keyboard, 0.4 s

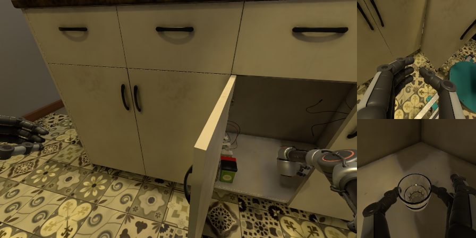R 685 702 626, 66 50 56, 65 0 -76, 60, tips 0 -43 145, 23 78 145, 0 35 147, -23 78 145. L -335 228 265, 66 60 44, 55 0 -83, 10, tips 0 15 145, 23 -14 147, 0 -13 147, -23 -13 146. Base. Head -14 32. Camera 871, 0 52 85, 100 0 0

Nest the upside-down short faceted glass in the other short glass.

R> f11 x15
